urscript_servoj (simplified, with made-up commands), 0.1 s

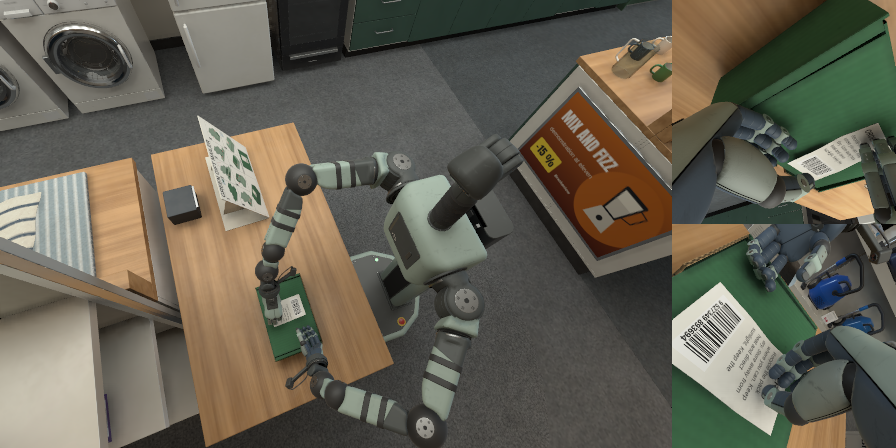R joints 101 9 48 77 12 -20 -93, 537 36 91, 8 0 -100, 9 100 1, 8, tips 13 32 102, 18 51 104, 3 53 104, -11 56 102. L joints 87 54 69 96 32 -32 73, 476 125 115, 21 -97 -11, 34 -3 94, 25, tips 13 -20 104, 18 -59 105, 3 -55 105, -11 -59 102. Torso joints 772. Base. Camera 494 226 1197, -21 -36 -91, -94 32 9
right: servoj([1.7581, 0.1629, 0.8298, 1.3364, 0.2085, -0.3534, -1.6169])
right: rq_move(231)
right: set_thumb([0.013, 0.032, 0.102])
right: set_index([0.018, 0.051, 0.104])
right: set_middle([0.003, 0.053, 0.104])
right: set_ring([-0.011, 0.056, 0.102])
left: servoj([1.5121, 0.9425, 1.1988, 1.6783, 0.5600, -0.5614, 1.2781])
left: rq_move(177)
left: set_thumb([0.013, -0.020, 0.104])
left: set_index([0.018, -0.059, 0.105])
left: set_middle([0.003, -0.055, 0.105])
left: set_ring([-0.011, -0.059, 0.102])
set_torso([0.772])
set_base([0.000, 0.000, 0.0000])

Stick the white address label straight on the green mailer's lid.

right: servoj([1.7406, 0.1564, 0.8171, 1.3231, 0.2121, -0.3537, -1.6244])
right: rq_move(185)
right: set_thumb([0.012, 0.022, 0.104])
right: set_index([0.018, 0.058, 0.106])
right: set_middle([0.003, 0.056, 0.105])
left: servoj([1.5087, 0.9388, 1.1967, 1.6694, 0.5584, -0.5647, 1.2734])
left: rq_move(172)
left: set_thumb([0.013, -0.019, 0.104])
left: set_middle([0.004, -0.060, 0.106])
set_base([0.000, 0.000, -0.0001])
